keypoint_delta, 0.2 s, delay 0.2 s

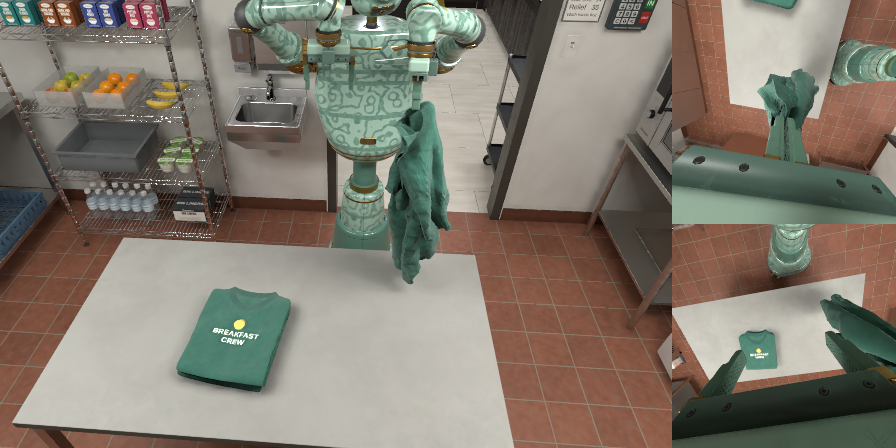R -22 585 1256, 0 100 1, 100 0 -1, 110. L 204 574 1116, 0 99 -17, 19 16 97, 3. Base. Camera 1297, 0 66 75, 100 0 0

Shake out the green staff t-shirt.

R497500503501499500501499500 L496527502501500494503501503 B499500500
